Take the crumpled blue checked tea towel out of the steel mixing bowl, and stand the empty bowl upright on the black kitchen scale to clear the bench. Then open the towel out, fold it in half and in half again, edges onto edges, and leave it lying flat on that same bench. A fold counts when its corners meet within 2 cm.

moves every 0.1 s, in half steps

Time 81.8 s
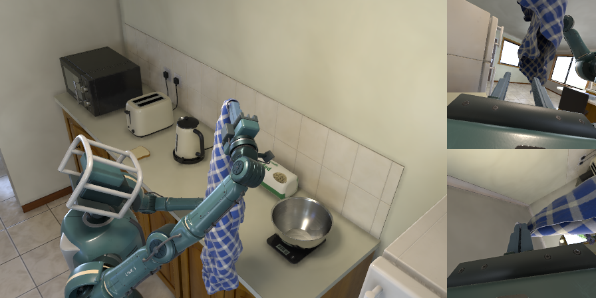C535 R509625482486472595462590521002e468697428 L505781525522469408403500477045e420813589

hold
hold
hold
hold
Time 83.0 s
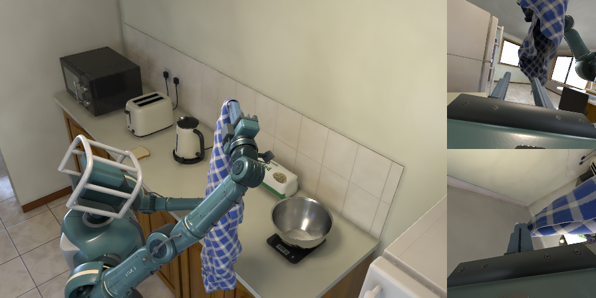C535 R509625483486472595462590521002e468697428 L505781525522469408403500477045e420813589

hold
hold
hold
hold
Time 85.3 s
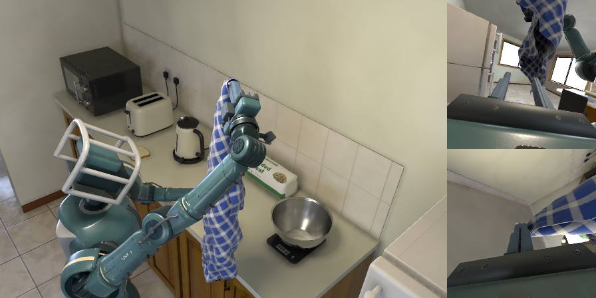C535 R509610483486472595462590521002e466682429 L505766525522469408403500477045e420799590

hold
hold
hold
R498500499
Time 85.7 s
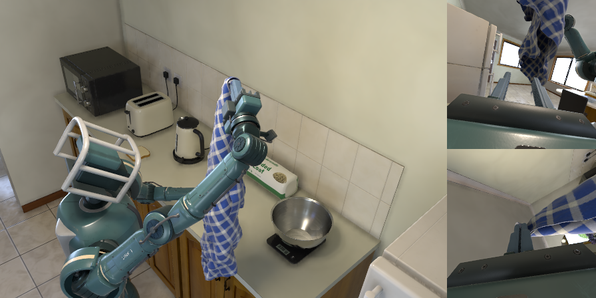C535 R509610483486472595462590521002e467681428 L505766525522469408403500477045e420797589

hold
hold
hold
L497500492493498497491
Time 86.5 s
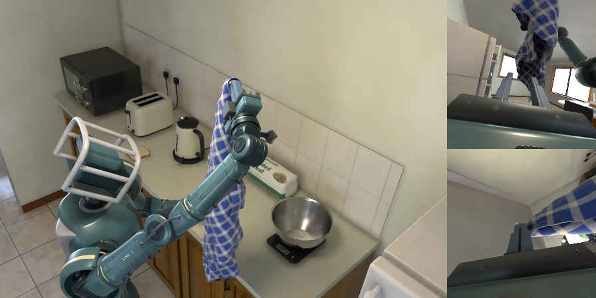C535 R509610482486472595462590521002e468682427 L503766519523452416404501473036e418806577

L488496465466494488500
L488498465465494490500e485530424
L488498465465494490500e486524427
L487498467466494488500e489520421
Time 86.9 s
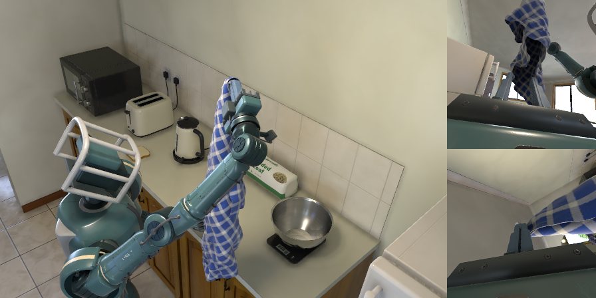C535 R509610482486472595462590521002e468682427 L501765512522430432405501469036e415812561

Re495496506 L487498467466494488500e490518415
L487500467468494489500e491512416
L486500469469494490500e493506421
Re496496503 L490500475475494492500e496502438
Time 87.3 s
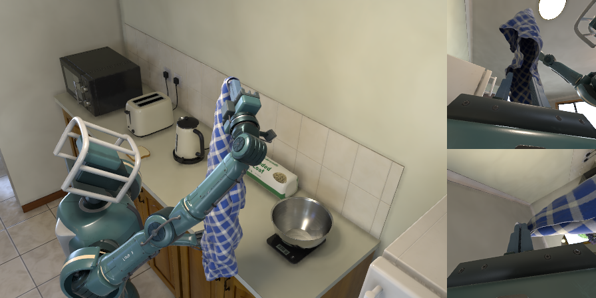C535 R509610483486472595462590521002e468682427 L498765506518415451407501464036e413815544

L493500483480496495500
L495500491
hold
hold
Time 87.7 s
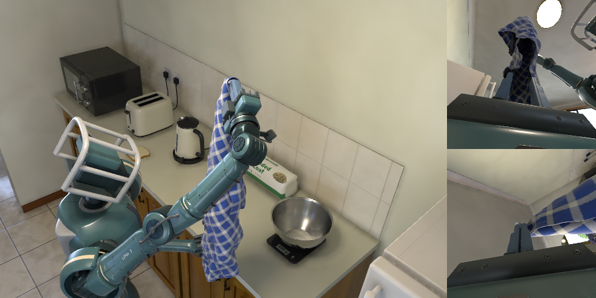C535 R509610483486472595462590521002e467681428 L497765504518412457407500463036e413815538

hold
hold
hold
hold
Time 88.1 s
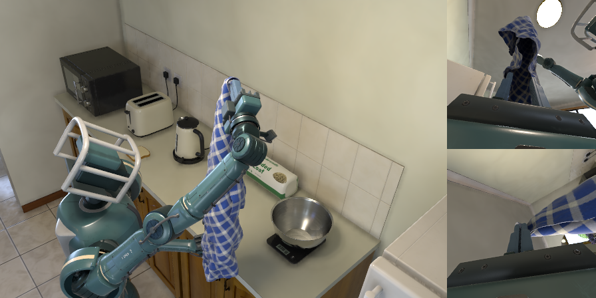C535 R509610483486472595462590521002e467681428 L497765504518412456407500463036e413815538

L501500503
hold
hold
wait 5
L504488497500500500493
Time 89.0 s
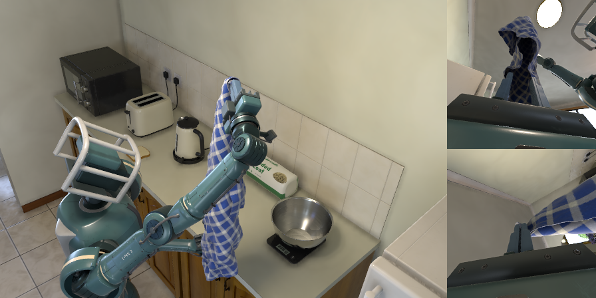C535 R509610483486472595462590521002e467681428 L497765504518412456407500463036e413815538

L508476497502498501500
L509468495504498500500
L511468496504498500500
L511466496504498502500
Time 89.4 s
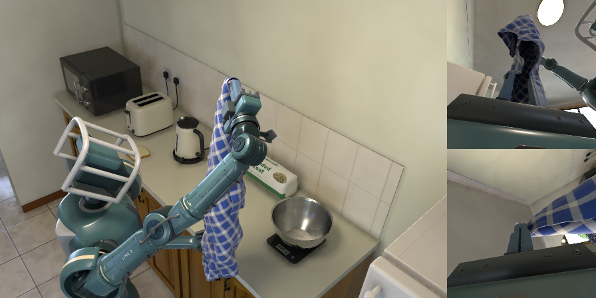C535 R509610483486472595462590521002e467681428 L500759503518413454408501462029e415815538

L511466496504498502500
L509468495504498502500
L509472495504496502500
L505484498
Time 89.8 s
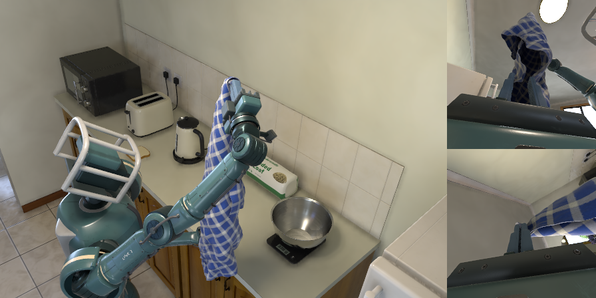C535 R509610483486472595462590521002e467681428 L501752503521414453409500460029e417815538

hold
hold
L500500500
hold
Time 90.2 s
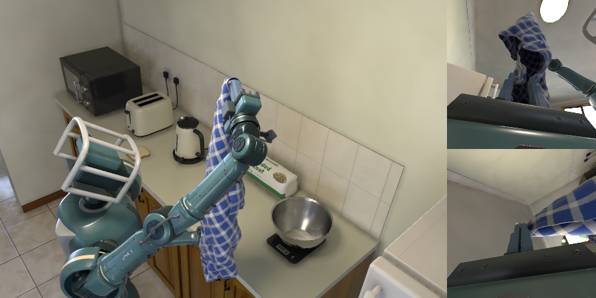C535 R509610483486472595462590521002e467681428 L502752503521414453409500459029e417815538

L500500500500500500471
hold
hold
hold
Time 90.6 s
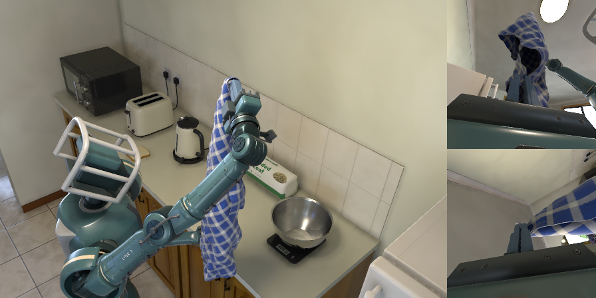C535 R509610483486472595462590521002e467681428 L502752503521414453409500459006e417815538

hold
hold
hold
hold
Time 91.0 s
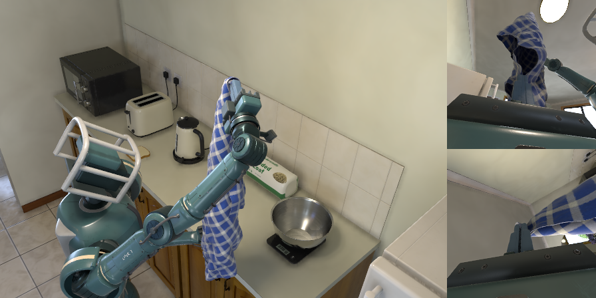C535 R509610483486472595462590521002e467681428 L502752503521414453409500460000e417815538

hold
hold
hold
hold
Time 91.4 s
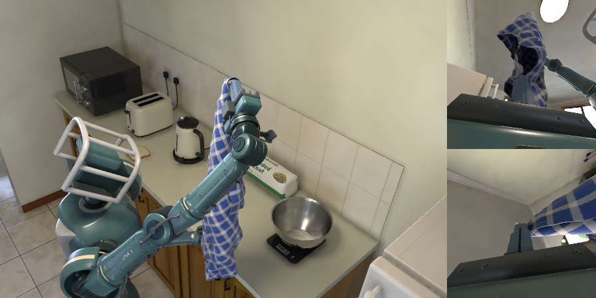C535 R509610483486472595462590521002e467681428 L502752503521414453409500459000e417815538

hold
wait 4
L497502505505504503528e498500508
L497506512513510504500e499500521
Re496496505 L494510517522514506500e500500542
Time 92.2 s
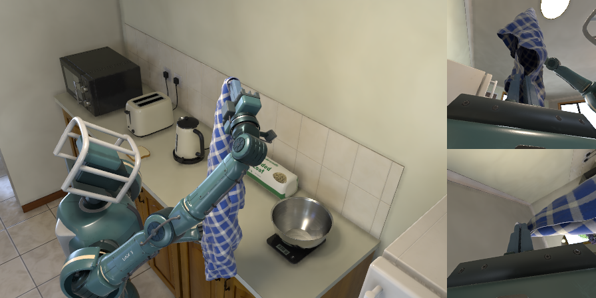C535 R509610482486472595462590521002e468682427 L501753504520418446407501464014e417815540

L491512523525518508500e502498565
L490512526529518509500
L491512524529518509500
L493512519523516507500
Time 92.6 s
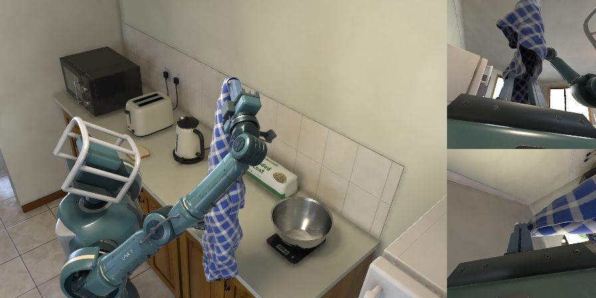C535 R509610483486472595462590521002e467682428 L499755509517432429403501476028e417813556

L496508513515512505500
L498504508
hold
L498500499500500500500
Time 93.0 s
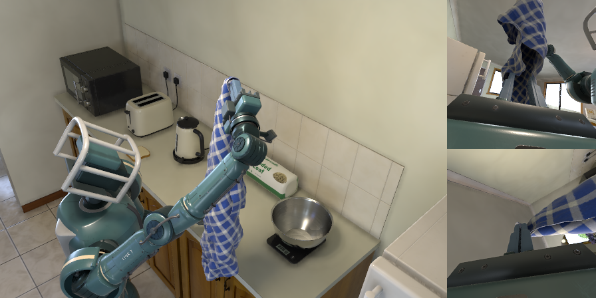C535 R509610483486472595462590521002e467682428 L499756510515436425402500480028e418812561

hold
L500500500
hold
hold
hold
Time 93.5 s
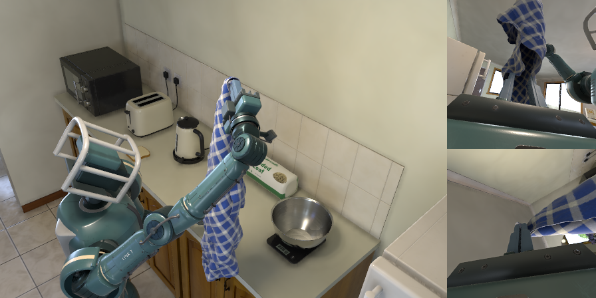C535 R509610483486472595462590521002e467682428 L499756510515436425402500480028e418812561

hold
hold
hold
hold
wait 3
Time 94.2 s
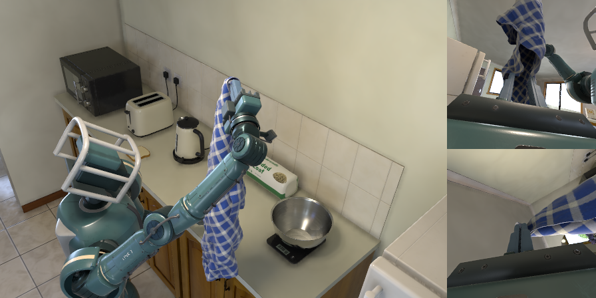C535 R509610483486472595462590521002e467682428 L499756510515436425402500480028e418812561

L502492492
L502484481
L503478475
L504476473
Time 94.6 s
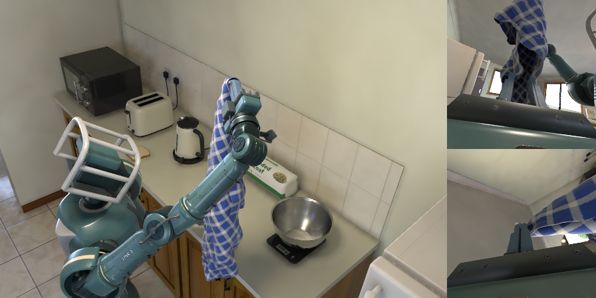C535 R509610482486472595462590521002e467682428 L499753507515436425402500480028e420812560

L506476474
L506476474
L505478476
L503480479
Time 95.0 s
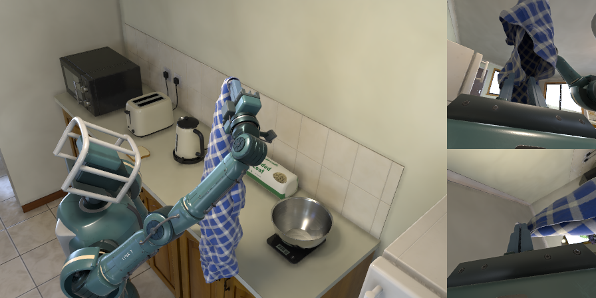C535 R509610482486472595462590521002e467682428 L500748501515436425402500480028e423812558

L502488487
hold
hold
hold
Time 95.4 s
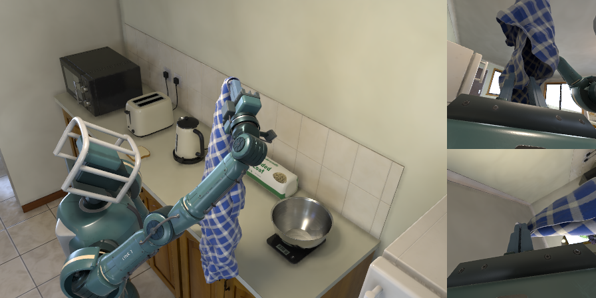C535 R509610483486472595462590521002e467682428 L501747500515436425402500480028e424812557

hold
hold
hold
L500500500500500500472
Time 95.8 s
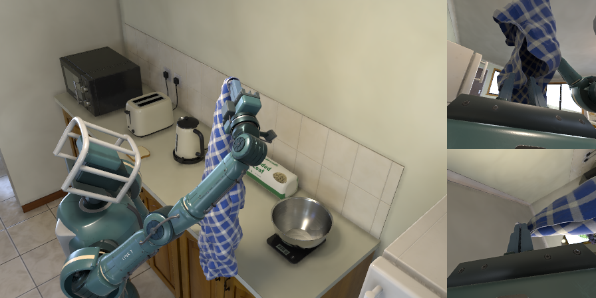C535 R509610483486472595462590521002e467682428 L501747500515436425402500480028e424812558

hold
hold
hold
hold
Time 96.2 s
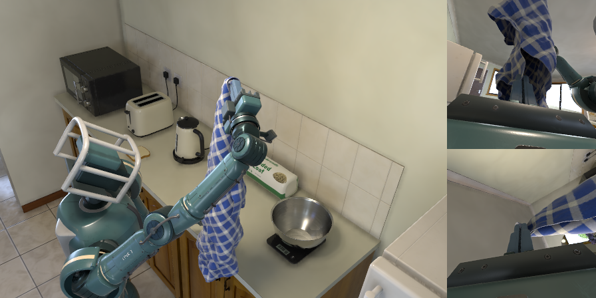C535 R509610483486472595462590521002e467682428 L501747500515436425402500480002e424812558

hold
hold
hold
hold
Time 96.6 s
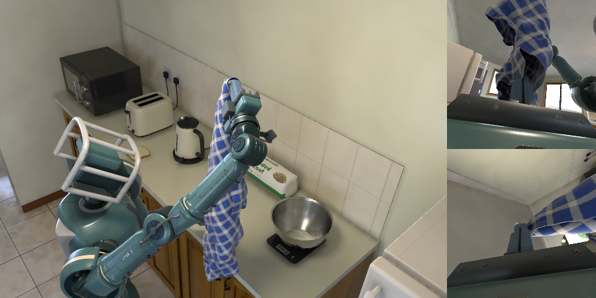C535 R509610483486472595462590521002e467682428 L501747500515436425402500480002e424812558

hold
hold
hold
hold
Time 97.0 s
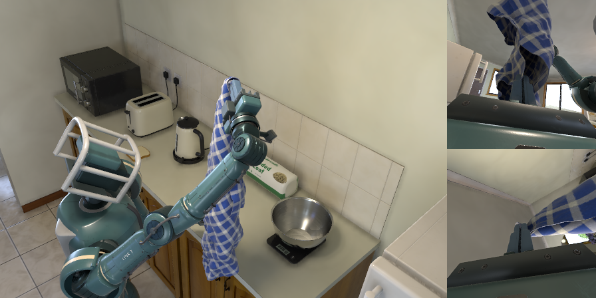C535 R509610483486472595462590521002e467682428 L501747500515436425402500480002e424812558

hold
hold
hold
hold
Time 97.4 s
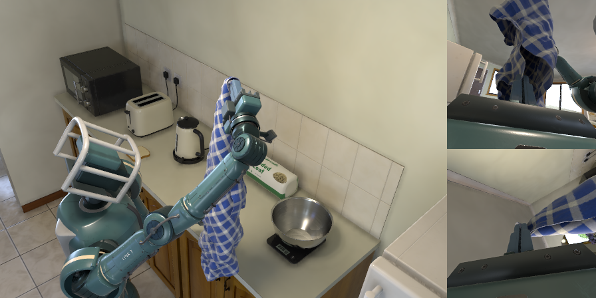C535 R509610483486472595462590521002e467682428 L501747500515436425402500480002e424812558

hold
hold
hold
hold
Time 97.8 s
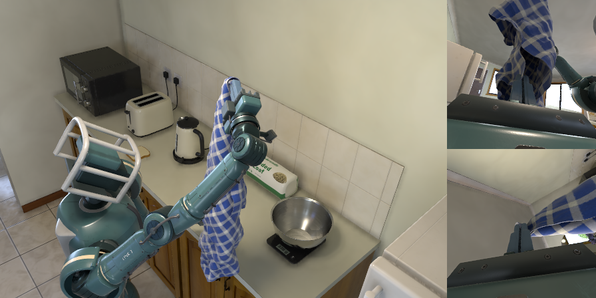C535 R509610483486472595462590521002e467682428 L501747500515436425402500480002e424812558

hold
hold
hold
hold
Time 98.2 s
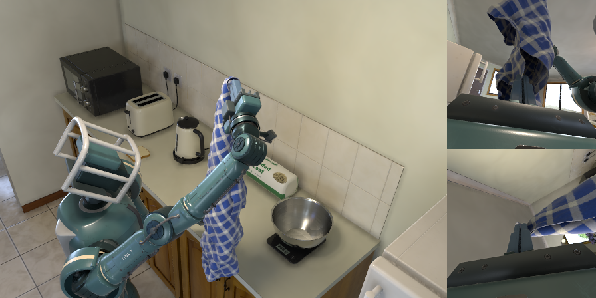C535 R509610483486472595462590521002e467682428 L501747500515436425402500480002e424812557

hold
hold
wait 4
E492486
E476459
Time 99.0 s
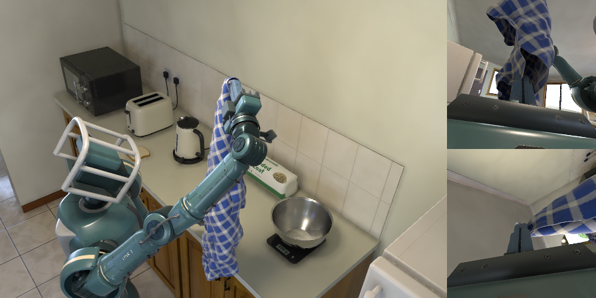C535 R509610483486472595462590521002e467682428 L501747500515436425402500480002e424812558

E456426
E440400
E436391
E443403
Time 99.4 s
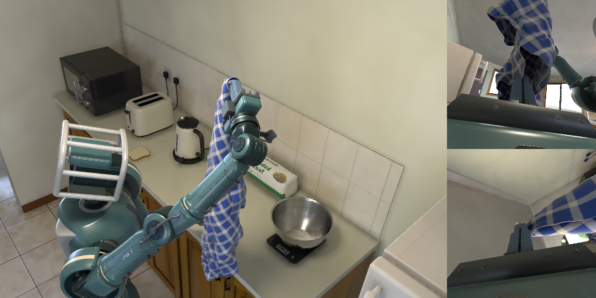C535 R509610483486472595462590521002e467682428 L501747500515436425402500480002e424812558

E461434
hold
hold
hold
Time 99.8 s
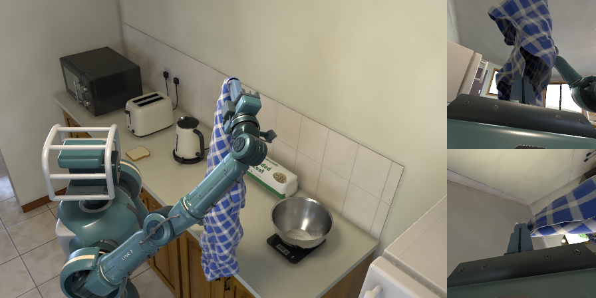C535 R509610483486472595462590521002e467682428 L501747500515436425402500480002e424812558

hold
hold
hold
R492500503498498500500e511512487 L524494502504494500500e519492512
R481502506e527524474 L550486505508488503500
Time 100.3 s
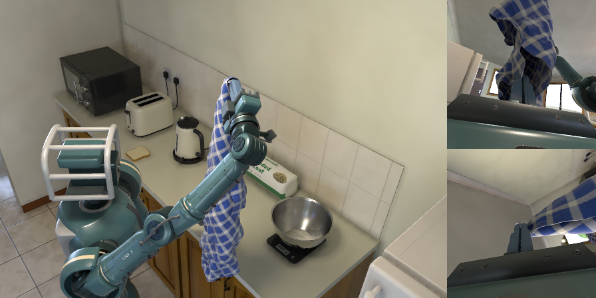C535 R508610483485473595462590520002e468682427 L502746500517436425402500478002e426811558

R477502506498496500500e525526472 L578476507512482503500
R474504504496496500500e516520479 L596470505514478505500
R471502505496494498500e509512487 L606464502516476506500
R471502505 L607462494514478505500
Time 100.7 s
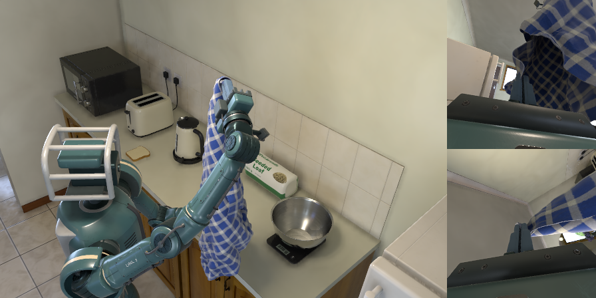C535 R503610484483475595462591517002e472687422 L521740501529444422406500465002e440805562

R475502506498496500500 L606460486512478505500
R480502504498496500500 L603460474511480507500
R488500503 L600458467511482507500e577442493
L598458465509482507500e575436489
